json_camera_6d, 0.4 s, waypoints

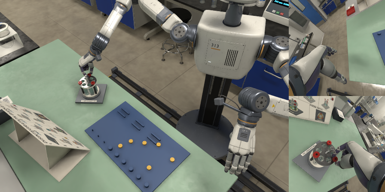R -313 -125 1333, 5 67 74, -99 14 -6, 0, tips 4 38 124, 28 56 125, 7 44 69, -10 41 63, -22 41 56. L 308 211 838, 6 67 74, 36 -70 61, 96, tips 15 12 123, 21 -106 124, 4 -106 125, -13 -107 122, -28 -104 102. Base. Camera 1008, -6 -67 -74
{"right": {"position": [-0.313, -0.125, 1.333], "rotation": [0.142, 0.732, -0.666, -0.988, 0.141, -0.055], "gripper": 0.000, "thumb": [0.004, 0.038, 0.124], "index": [0.028, 0.056, 0.125], "middle": [0.007, 0.044, 0.069], "ring": [-0.010, 0.041, 0.063], "little": [-0.022, 0.041, 0.056]}, "left": {"position": [0.308, 0.211, 0.838], "rotation": [-0.930, -0.235, 0.283, 0.364, -0.703, 0.611], "gripper": 0.096, "thumb": [0.015, 0.012, 0.123], "index": [0.021, -0.106, 0.124], "middle": [0.004, -0.106, 0.125], "ring": [-0.013, -0.107, 0.122], "little": [-0.028, -0.104, 0.102]}, "base": [0.000, 0.000, 0.000]}

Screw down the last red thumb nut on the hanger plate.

{"right": {"position": [-0.313, -0.125, 1.333], "rotation": [0.141, 0.732, -0.666, -0.988, 0.141, -0.055], "gripper": 0.000, "thumb": [0.015, 0.045, 0.123], "index": [0.022, 0.048, 0.122], "middle": [0.007, 0.044, 0.068], "ring": [-0.010, 0.041, 0.062], "little": [-0.021, 0.041, 0.056]}, "left": {"position": [0.308, 0.211, 0.838], "rotation": [-0.930, -0.235, 0.284, 0.364, -0.703, 0.611], "gripper": 0.096, "thumb": [0.015, 0.012, 0.123], "index": [0.021, -0.106, 0.124], "middle": [0.004, -0.106, 0.125], "ring": [-0.013, -0.107, 0.122], "little": [-0.028, -0.104, 0.102]}, "base": [0.000, 0.000, 0.000]}
